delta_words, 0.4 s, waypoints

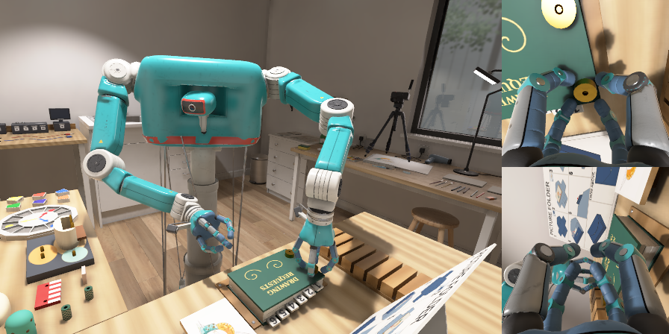R -46 368 589, 64 3 -77, 48 77 43, 20, tips 0 -17 123, 17 0 123, 0 17 123, -17 0 123. L 175 420 580, 1 100 0, 38 -1 93, 35, tips 0 24 123, 24 0 123, 0 -24 123, -24 0 123. Base. Camera 477, 1 29 96, 100 -5 0

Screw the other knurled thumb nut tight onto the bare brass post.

R right 0 close 1t500500500i500500500m500500499r500500500 L right 1 away 1 ccw 54t500500500i500500500m500501500r500500500 B500500500
